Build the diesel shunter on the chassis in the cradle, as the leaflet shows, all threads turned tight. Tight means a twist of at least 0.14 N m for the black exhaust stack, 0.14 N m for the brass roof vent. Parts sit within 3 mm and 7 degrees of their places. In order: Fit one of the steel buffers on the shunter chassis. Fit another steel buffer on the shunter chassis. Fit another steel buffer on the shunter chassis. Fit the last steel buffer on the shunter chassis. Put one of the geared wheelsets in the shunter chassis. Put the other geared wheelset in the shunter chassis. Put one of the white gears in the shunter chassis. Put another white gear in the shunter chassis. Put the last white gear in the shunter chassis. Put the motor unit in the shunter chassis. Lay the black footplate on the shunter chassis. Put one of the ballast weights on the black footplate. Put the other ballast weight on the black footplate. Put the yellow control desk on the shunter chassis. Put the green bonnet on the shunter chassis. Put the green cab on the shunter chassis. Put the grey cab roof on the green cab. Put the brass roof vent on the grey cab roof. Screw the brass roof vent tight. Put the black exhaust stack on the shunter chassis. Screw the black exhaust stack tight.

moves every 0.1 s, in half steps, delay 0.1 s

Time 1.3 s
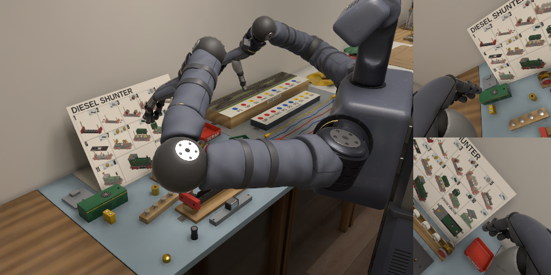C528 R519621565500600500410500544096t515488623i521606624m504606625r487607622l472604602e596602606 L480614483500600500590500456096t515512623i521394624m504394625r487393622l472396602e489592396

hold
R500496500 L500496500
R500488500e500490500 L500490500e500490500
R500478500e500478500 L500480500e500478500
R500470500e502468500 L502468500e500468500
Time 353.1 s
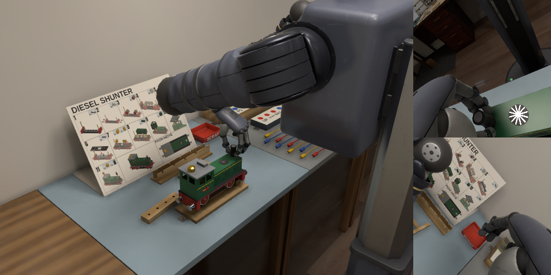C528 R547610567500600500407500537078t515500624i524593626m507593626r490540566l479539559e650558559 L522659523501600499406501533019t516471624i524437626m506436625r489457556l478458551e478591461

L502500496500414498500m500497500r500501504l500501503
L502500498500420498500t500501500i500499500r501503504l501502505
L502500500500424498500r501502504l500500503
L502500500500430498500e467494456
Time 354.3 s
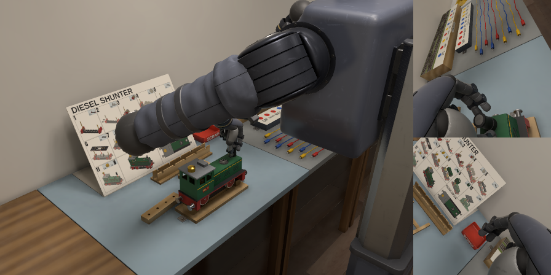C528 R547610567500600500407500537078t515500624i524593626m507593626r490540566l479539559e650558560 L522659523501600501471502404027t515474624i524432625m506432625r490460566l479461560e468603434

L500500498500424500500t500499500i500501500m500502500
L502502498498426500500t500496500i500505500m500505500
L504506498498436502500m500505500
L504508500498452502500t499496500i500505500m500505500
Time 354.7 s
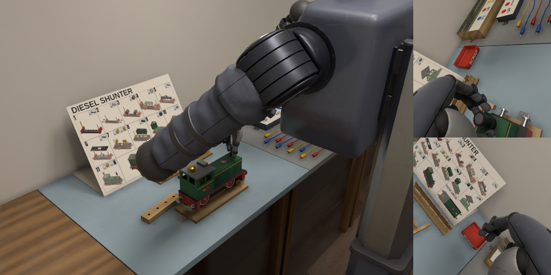C528 R547610567500600500407500537078t515500624i524593626m507593626r490540566l479539559e650558560 L522659523501600501524501403022t516472624i524435625m506436626r490460566l479461560e480615433

L502508500498468502500t499497500i500505500m500505500
L500506500498484502500t500497500i500505500m500505500
Lt500502500i500505500m500501500
L500502498498504500500i500505500
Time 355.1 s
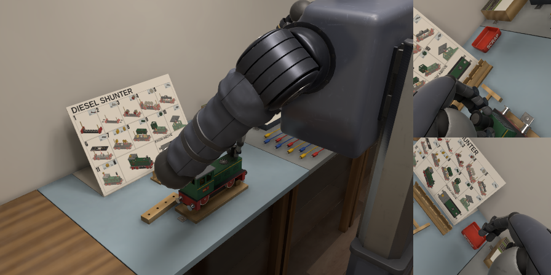C528 R547610567500600500407500537078t515500624i524593626m507593626r490540566l479539559e650558560 L522660523500600500544500410014t515469624i524441625m506440626r490460566l479461560e485618435

L500502498498508500500t500499500i499501500m500502499
L500500498500524500500t500493499i499503499m500505498r500500499l500500499
L498498498502544500500t501488497i498505498m500507497r500500497l500500497e457472489
L496496498502562500500t501486496i499507497m500508497l501500497
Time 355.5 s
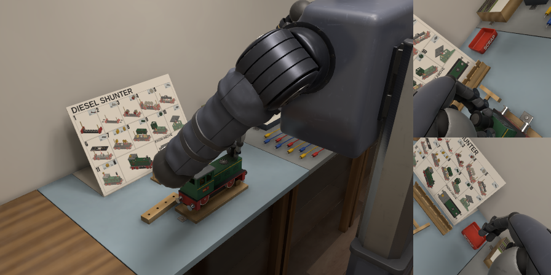C528 R547610567500600500407500537078t515500624i524593626m507593626r490540566l479539559e650558560 L522660523500600500531500405013t515469624i524441626m506440626r490460565l479461559e480615434

L496496500502578498500r500500497
L494496501502580498500t500488496r500500497l501499498
L494496503502574500500l501500498e448430518
L496496504502568500500r500500497l500500498
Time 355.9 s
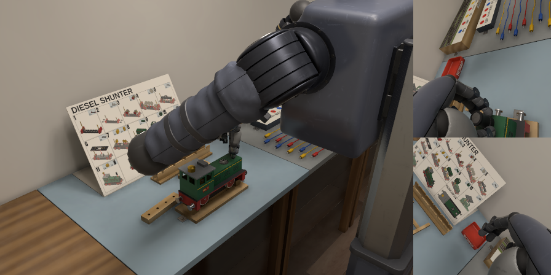C528 R547610567500600500407500537078t515500624i524593626m507593626r490540566l479539559e650558559 L522660523500600501476501403012t517468624i525441626m507442625r490460562l479460556e468602434

L497496506500562500500t498488496m499506497r500500497l500500498
L500496504500562500500
L500496502502564498500r500499498l500499498
L502496502502564498500
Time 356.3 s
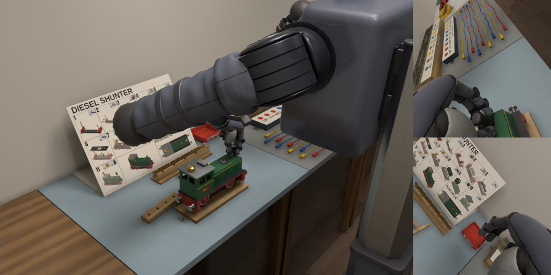C528 R547610567500600500407500537078t515500624i524593626m507593626r490540566l479539559e650558559 L522660523500600501433501426011t517468624i525441625m506443625r490460559l479460553e463590442

L504494502500566498500
L504494500500570498500t497488497m500504498r500499499l500499499
L504494500500572498500
L502494500500578498500
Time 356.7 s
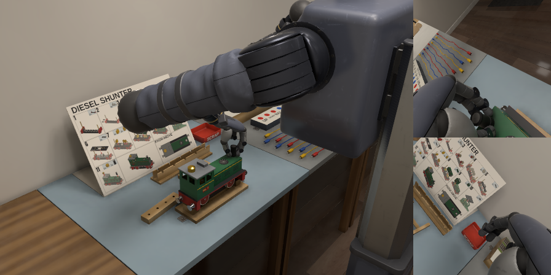C528 R546610567500600500407500537078t515500624i524593626m507593626r490540566l479539559e650558560 L522660523502600501405502468011t516468624i524442625m506442625r490459557l478459552e468591450

L502494502500586498500m500505498r499499499l500499499
L502496502500592500500
L502496504500596502500
L500498502502586504500
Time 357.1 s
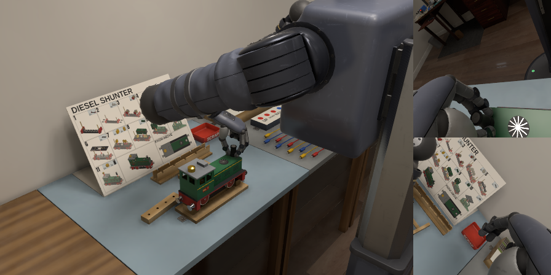C528 R546610567500600500407500537078t515500624i524593626m507593626r490540566l479539559e650558560 L522660523503600500406503533011t516468624i525442625m506442625r490458556l478458551e482590465

L500500502502568504500
L500500502500542504500
Lt497489496r500499499
hold
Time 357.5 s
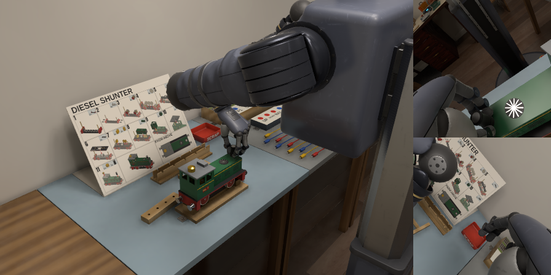C528 R547610567500600500407500537078t515500624i524593626m507593626r490540566l479539559e650558560 L522660523501600499428501569011t516467624i525441625m506442625r490458556l478458551e490588472

hold
L500502502502496500500t498493498i499505498m500504498
L500500502500486500500t500499500i500501500m500501500
L500496502500468500500t500501500i500499500m500499500
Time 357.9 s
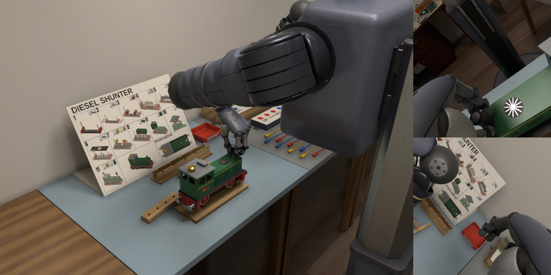C528 R547610567500600500407500537078t515500624i524593626m507593626r490540566l479539559e650558560 L522660523500600500426501567011t515467624i525441625m506441625r490457556l478458551e489588471

L500492500500448500500t500502500i500498500m500498500
L500492500500428498500t500503500i499497500m500497500
L500494498498414498500t501505500i500494500m500493500r500501501l500501501
L500498496498412498500t500505500i499494500r500501502l500502503
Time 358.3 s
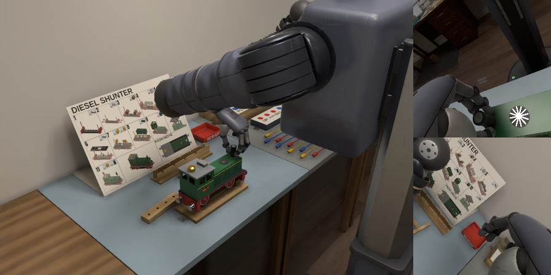C528 R547610567500600500407500537078t515500624i524593626m507593626r490540566l479539559e650558559 L522659523501600500404501529017t515470624i525438626m506438626r490457556l478458551e477592459

L500500498500414498500t500503500r500502506l501502505e446512427
L502500498500420498500l501501503
L502500498500428500500l501502503
L502502498500432500500r500500502l501502503
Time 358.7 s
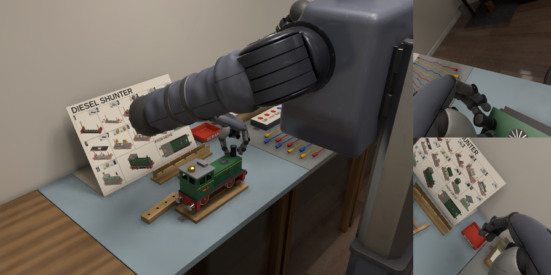C528 R547610567500600500407500537078t515500624i524593626m507593626r490540566l479539559e650558560 L522659523502600500406502467026t515474624i524432626m506433626r490460561l478460555e468594446

L500500500500434498500r500500502
L500500500500436500500r500500502
L498500502500438500500r500500502l500500501
L496502502500440500500r500500502
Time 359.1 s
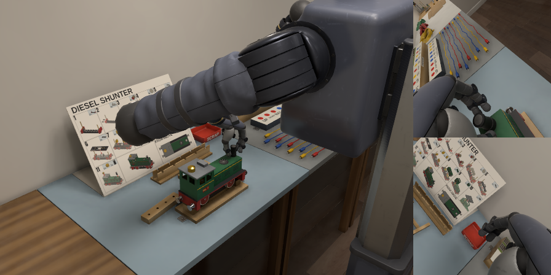C528 R547610567500600500407500537078t515500624i524593626m507593626r490540566l479539559e650558560 L522659523501600501433502426027t515474624i524432626m506433626r490460564l479462558e465595438

L496500502500438502500r500500502l500499501
L496500500500436502500
L498500500500434500500
L500500498500428500500
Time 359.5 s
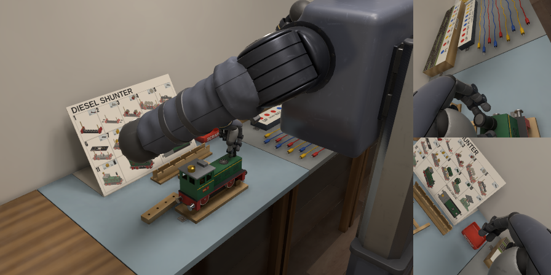C528 R547610567500600500407500537078t515500624i524593626m507593626r490540566l479539559e650558560 L521659523501600501474502403027t515474624i524432626m506433626r490460566l478461559e470606432

L500500498498424500500t500496500i500505500m500505499
L502502498498430502500i500506500m500506499e555546508
L504506498498440502500t500496500i500506500m500506500
L504508500498456502500t500496500i500506500m500505500
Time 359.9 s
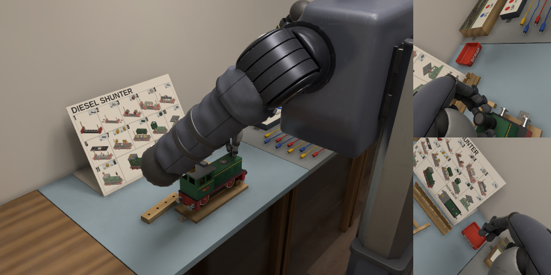C528 R547610567500600500407500537078t515500624i524593626m507593626r490540566l479539559e650558560 L522659523501600501527501404019t516471624i524437626m506438625r490460566l478461559e482617433

L502508500498472502500i500506500m500505500
L500504500t499501500i500506500m501500500
Lt500499499i499502499m500501499
L500502498498506500500t500493498i499503498m500503498r500500499
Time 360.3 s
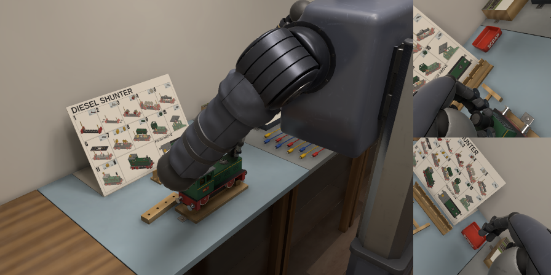C528 R547610567500600500407500537078t515500624i524593626m507593626r490540566l479539559e650558560 L522660523500600500544500410014t515470624i525442626m506440626r490460566l478461559e486619434

L500502498498512500500t501488497i498504498m500506498r500500497l501500498
L498500498500530500500t501487497i499507498m500507498
L498498498502550500500r500500497l501499497e451470488
L496498500502566500500t500489497r500500497
